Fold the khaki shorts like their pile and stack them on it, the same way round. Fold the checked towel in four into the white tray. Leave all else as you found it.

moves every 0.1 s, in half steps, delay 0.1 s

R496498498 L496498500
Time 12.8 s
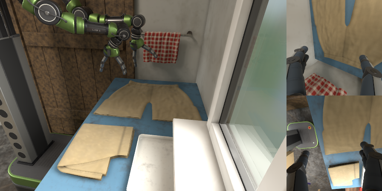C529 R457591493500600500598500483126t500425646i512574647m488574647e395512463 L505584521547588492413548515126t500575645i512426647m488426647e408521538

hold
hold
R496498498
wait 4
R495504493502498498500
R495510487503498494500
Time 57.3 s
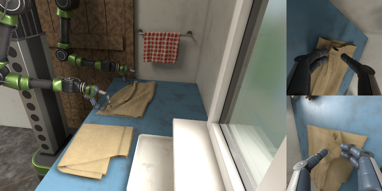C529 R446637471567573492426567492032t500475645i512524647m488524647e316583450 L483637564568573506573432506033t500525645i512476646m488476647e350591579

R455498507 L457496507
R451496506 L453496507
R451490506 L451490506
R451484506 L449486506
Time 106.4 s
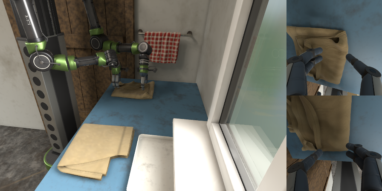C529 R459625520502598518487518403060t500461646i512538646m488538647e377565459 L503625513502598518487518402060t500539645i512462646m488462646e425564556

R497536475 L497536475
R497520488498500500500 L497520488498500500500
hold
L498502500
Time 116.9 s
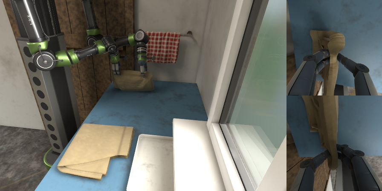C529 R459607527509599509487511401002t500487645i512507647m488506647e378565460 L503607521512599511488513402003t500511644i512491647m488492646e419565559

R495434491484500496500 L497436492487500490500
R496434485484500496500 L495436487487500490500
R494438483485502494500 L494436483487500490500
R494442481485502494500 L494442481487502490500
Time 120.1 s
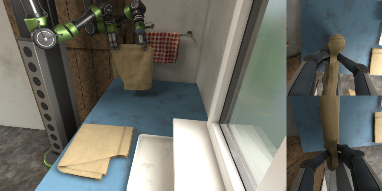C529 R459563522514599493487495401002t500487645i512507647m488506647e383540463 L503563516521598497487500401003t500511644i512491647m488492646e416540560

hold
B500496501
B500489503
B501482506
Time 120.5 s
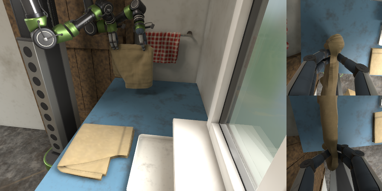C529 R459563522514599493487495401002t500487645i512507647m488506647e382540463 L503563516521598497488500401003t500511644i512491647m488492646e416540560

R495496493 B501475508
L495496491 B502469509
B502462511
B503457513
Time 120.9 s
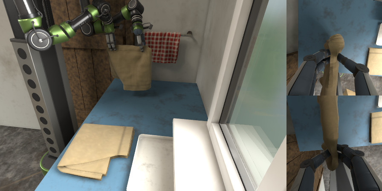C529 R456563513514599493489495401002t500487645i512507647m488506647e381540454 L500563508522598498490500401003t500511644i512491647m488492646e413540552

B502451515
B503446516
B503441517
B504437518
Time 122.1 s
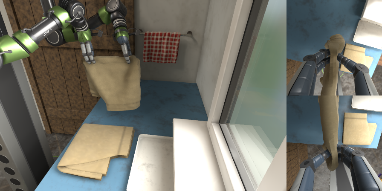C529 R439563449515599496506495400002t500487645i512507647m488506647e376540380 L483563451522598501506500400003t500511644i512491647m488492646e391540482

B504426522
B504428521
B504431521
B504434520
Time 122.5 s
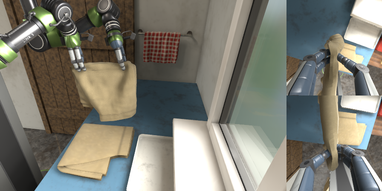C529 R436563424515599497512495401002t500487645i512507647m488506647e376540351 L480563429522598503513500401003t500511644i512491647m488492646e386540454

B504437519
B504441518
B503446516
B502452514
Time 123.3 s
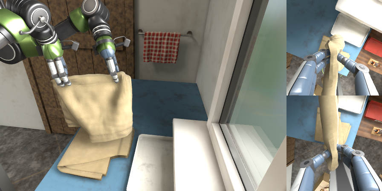C529 R434563388515599498521495402002t500488645i512507647m488506647e381540309 L477563397521598505521500402003t500511644i512491647m488492646e381540412

B501483506
B500490503
hold
hold
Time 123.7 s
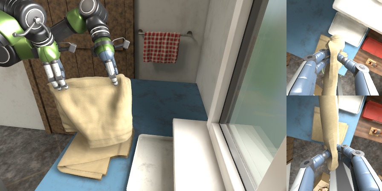C529 R434563383515599499522495403002t500488645i512507647m488506647e383540302 L477563392521598505523500403003t500511643i512491647m488492646e381540405

hold
hold
hold
hold
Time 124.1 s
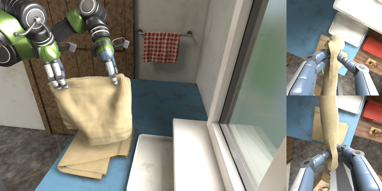C529 R434563384515599498522495403002t500488645i512507647m488506647e383540302 L477563393521598505523500403003t500511643i512491647m488492646e381540405

hold
hold
hold
hold
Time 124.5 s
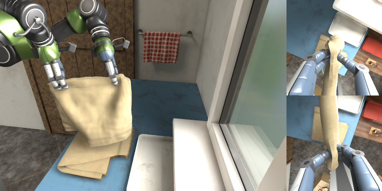C529 R434563383515599498522495403002t500488645i512507647m488506647e383540302 L477563393521598505523500403003t500511643i512491647m488492646e381540405

hold
R500498498 L500498500
R502498496498500500500 L502500500
R507498495496498500500 L504500502500498500500
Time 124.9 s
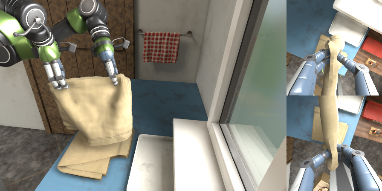C529 R434563383515599498522495403002t500488645i512507647m488506647e383540302 L477563393521598505523500403003t500511644i512491647m488492646e381540404

R511498493492494499500 L507498507498494500500
R517498492490490499500 L513498512498490502500
R521498490488486499500 L517498514496486502500
R527498489484482496500 L520498516496484502500
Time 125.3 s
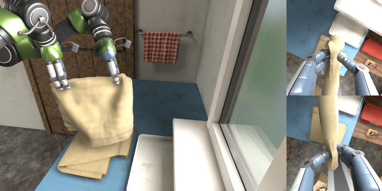C529 R436563382516599495525491404002t500488645i512507647m488506647e384539303 L479563394520598505526499403003t500511643i512491647m488492646e382540405

R532498486482478496500 L522498519496482502500
R536498486480476496500 L522496521494480499500
R536498484480476496500 L522498521494478499500
R536498484482476496500 L522498521494478499500
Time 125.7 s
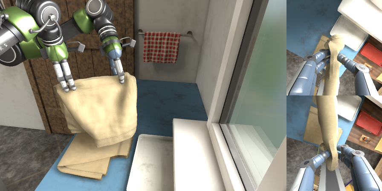C529 R442563380519597487536481408002t500488645i512507647m488506647e388538308 L482563397519598504535497406003t500511643i512491647m488492646e385539405

R536498484483476494500 L522498521494478501500
R538498484483476494500 L520498518494478499500
R538498484483474494500 L518498518494478499500
R538498484483474494500 L518498518494478499500
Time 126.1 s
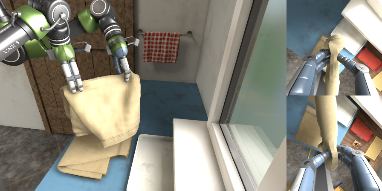C529 R448563378524595481547471416002t500488645i512507647m488506647e391537312 L486563401518598503546494412003t500511643i512491647m488492646e387539406

R538500484483474492500 L516498518494478499500
R538500484485474492500 L516498516494478499500
R538500484485474492500 L514498516492478499500
R538500484487474492500 L515498514492478497500
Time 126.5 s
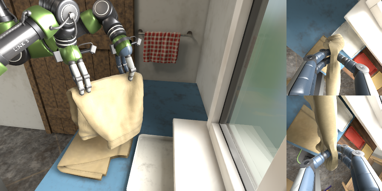C529 R455563376530592476557462427002t500488645i512507647m488506647e395536315 L489563404518598501556491418003t500511643i512491647m488492646e388539406

R540500484487476490500 L513498514492478497500
R540500484487476490500 L511500513494478497500
R540500484487474490500 L511500513494478497500
R538500486489474491500 L509500513492478497500
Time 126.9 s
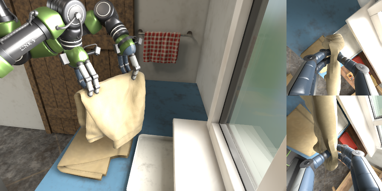C529 R462564374538589474564455438002t500488645i512507647m488506647e397535316 L491564406519598499566487426003t500511643i512491647m488492646e388539407

R540500486489474491500 L509500511492478497500
R540502486489474491500 L509500511492478497500
R540502486489474491500 L509500511493478495500
R540504486489474489500 L509502511493478495500
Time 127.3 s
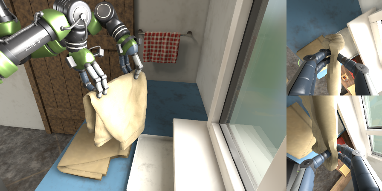C529 R469564372546585475570448451002t500488645i512507647m488506647e399535317 L493564408520598498574483435002t500511643i512491647m488492646e388539407

R540504486491474489500 L507502509493478495500
R540504486491474489500 L505502509493478495500
R542502489491472489500 L503502506493478493500
R542504489493472489500 L503502506493478493500
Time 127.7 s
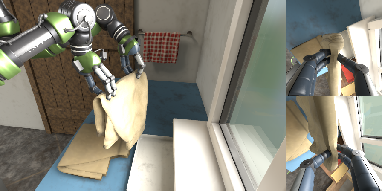C529 R476565370554581478573442464002t500488645i512507647m488506647e400534317 L495565410523597496581478445002t500511643i512491647m488492646e386539407

R542504489493474489500 L503502506495478493500
R539504490493474491500 L504502504495478493500
R539504490493474491500 L504502502495480493500
R537504490495476491500 L502504502495480493500
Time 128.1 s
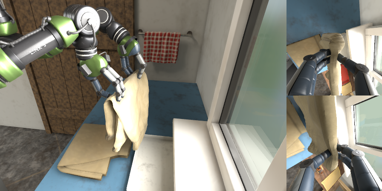C529 R483566369561577483574437477002t500488645i512507647m488506647e401534317 L496566411527596496586474456002t500511643i512491647m488492646e384540406

R533504492495478491500 L500504502495482493500
R527502493497482494500 L500502500495484493500
R521500494497484494500 L500500500497488494500
R515500496 L498500500498492496500
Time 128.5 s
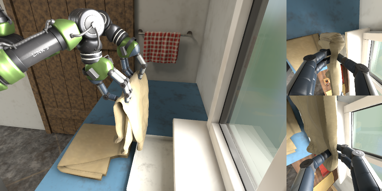C529 R489567368566574489573433487002t500488645i512507647m488506647e402534316 L496566412531595496589470465002t500511643i512491647m488492646e381540406

R508500497498492496500 L498500498498494498500
R502500496500496498500
R500498498
hold
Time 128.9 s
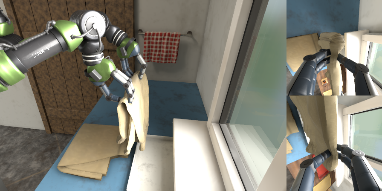C529 R491567368568573491573432491002t500488645i512507647m488506647e402534316 L497567412532595496589468468002t500511643i512491647m488492646e380540405

hold
hold
R498498498 L498496500
R502498496 L502496498 B498500500
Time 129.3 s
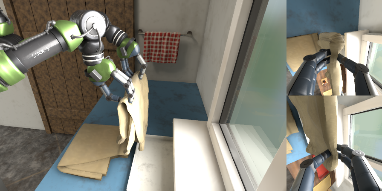C529 R491567368568573491573432490002t500488645i512507647m488506647e402534316 L497567412532595496589468468002t500511643i512491647m488492646e380540405

R506498497 L506496499 B496501500
R511498495 L510496497 B494501500
R513496495 L515496496 B492502500
R519498494 L519496496 B490502500
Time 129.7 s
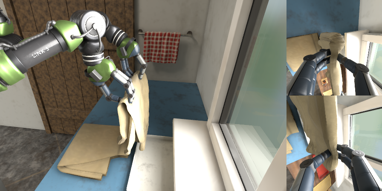C529 R491567368568573491573432490002t500488645i512507647m488506647e402534316 L496567412532595496589468468002t500511643i512491647m488492646e380540406

R525498495 L525498495 B489502500
R529498493 L529498495 B488502500
R533498492 L533498492 B487502500
R537498492 L537496492 B485503499
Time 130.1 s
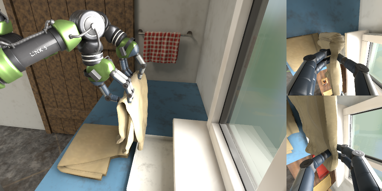C529 R490567368568573491573432490002t500488645i512507647m488506647e400533318 L496567412532595496589468468002t500511643i512491647m488492646e379539407

R539498492 L539496492 B484503499
R539498492 L541496493 B483503500
R541496493 L541496493 B483502500
R541496491 L543496493 B483503500
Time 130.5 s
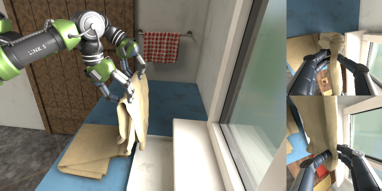C529 R490567368568573491573432490002t500488645i512507647m488506647e397531320 L496567412532595496589469468002t500511643i512491647m488492646e379538408

R544498489 L543498491 B484503500
R543498491 L543496491 B484503500
R541498493 L541498493 B484503500
R539498492 L539496492 B484503499
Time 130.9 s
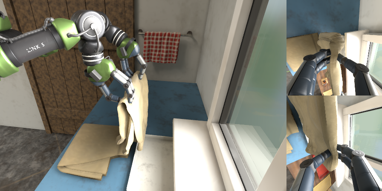C529 R491567368568573491573432490002t500488645i512507647m488506647e395528323 L497567412532595496589469468002t500511643i512491647m488492646e379537410

R535498492 L535496494 B485503500
R533496494 L533496494 B487502500
R529498491 L529496493 B488502500
R527498493 L527498493 B490502499
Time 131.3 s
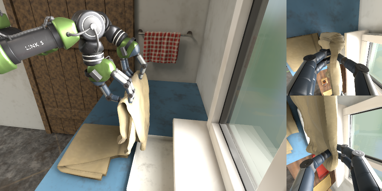C529 R491567368568573491572432490002t500488645i512507647m488506647e394526325 L497567412532595496589468468002t500511643i512491647m488492646e378535411

R523498493 L525498493 B491502500
R519498494 L519496494 B493501500
R515496496 L512496497 B495500500
L506496497 B497500500
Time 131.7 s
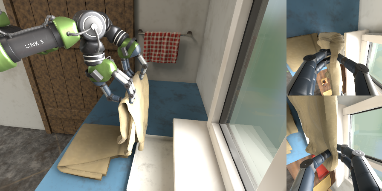C529 R492567368568573491573432490002t500488645i512507647m488506647e393524326 L498567412532595496589468468002t500511643i512491647m488492646e379534412

R502498496
hold
hold
hold
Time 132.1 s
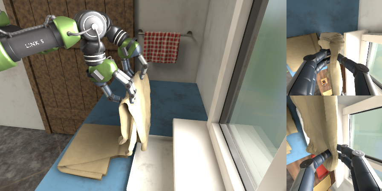C529 R492567368568573491573432490002t500488645i512507647m488506647e393523326 L498567411532595496589468468002t500511643i512491647m488492646e379533412

hold
hold
R496500498 L496498500
R496502498 L494502499500498498500
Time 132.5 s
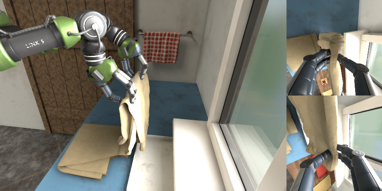C529 R492567368568573491573432490002t500488645i512507647m488506647e393523326 L498567411532595496589468468002t500511643i512491647m488492646e379533412

R494508499500498500500 L492508501500498496500
R492514499 L490512501499496494500
R490522501500496500500 L486518502499496492500
R488526501498496498500 L481524504499496492500
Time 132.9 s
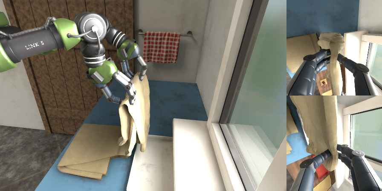C529 R492569368568573492573432491002t500488645i512507647m488506647e393524326 L497568412534594496589467469002t500511643i512491647m488492646e377534412

R484534502498494498500 L477534503499496490500
R480540502 L475540505499496488500
R477546503500496498500 L471546505499496488500
R476548501500496498500 L470550503499496488500
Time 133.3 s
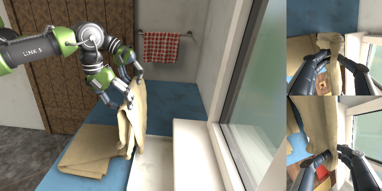C529 R490574369568573493572431493002t500488645i512507647m488506647e391525325 L494574413539592496588462471002t500511643i512492647m488492646e372536411

R474552501 L468552502499496490500
R472552501 L468554502499498490500
R472552501500498498500 L468552502499498490500
R470552501 L466552502499498490500
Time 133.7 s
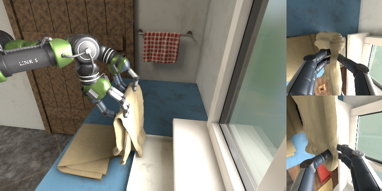C529 R486583369569572494572431494002t500488645i512507647m488506647e388527324 L490583413544590496586457473002t500511643i512492647m488492646e364538411

R468550500500498496500 L466550502499498490500
R466550500 L464550502499498490500
R464548500 L462548502
R464544502 L462544502499500492500
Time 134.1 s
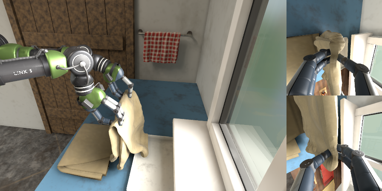C529 R481591370570571495571430494002t500488645i512507647m488506647e384529323 L485591414549587496584452474002t500511643i512492647m488492646e358539410

R460544501498498498500 L460544501
R458542501 L459542503499500494500
R456542501 L456542501501500494500
R454540501500500498500 L453540503501500494500
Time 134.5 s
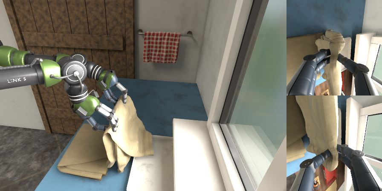C529 R475598370571570495570429495002t500488645i512507647m488506647e380531322 L479598414552586496582449474002t500511643i512492647m488492646e352540410

R454538501 L452540500501500494500
R452538500500500498500 L451538502499500494500
R450538500500500498500 L449536502
R450538500 L449536502499500494500
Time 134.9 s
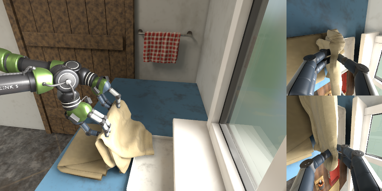C529 R468605371571570494570428495002t500488645i512507647m488506647e375533320 L471605414554584496580447474002t500511643i512492647m488492646e346540409

R448538500500500498500 L450536500
R449536502500500496500 L450536500501498494500
R448536500 L449536502
R449534502 L449536502501500494500
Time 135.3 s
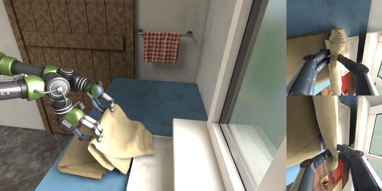C529 R460611371572569494569428495002t500488645i512507647m488506647e370535318 L464611415556582496579445474002t500511643i512492647m488492646e341540408

R448534500500500498500 L449536502499500494500
R449534502 L449534502499500494500
R449534502498500498500 L449532502499500494500
R449534502498498496500 L447534504
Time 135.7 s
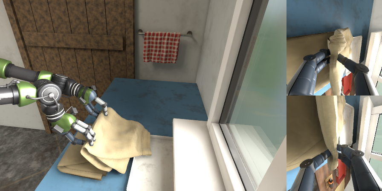C529 R452617371573568494568427494002t500488645i512507647m488506647e366536317 L456617415559581495577442475002t500511643i512492646m488492646e336540407

R447534502 L449534504501500494500
R448534500500498496500 L447534502501500494500
R448534500 L447532502501500494500
R447532502500500498500 L447532502499500494500
